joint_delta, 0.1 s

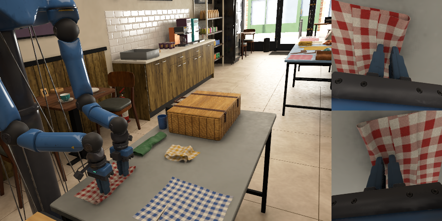R joints -20 7 83 4 -89 -71, 456 -65 814, 0 7 -100, -100 -1 0, 11. L joints -20 6 85 4 -88 -68, 449 65 815, 1 -8 -100, 100 3 1, 15. Torso joints 764. Base. Camera 1139 -663 1451, -49 80 -34, 87 49 -7

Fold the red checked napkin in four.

R500497503500500500508 L499497502500501501504 B500500500
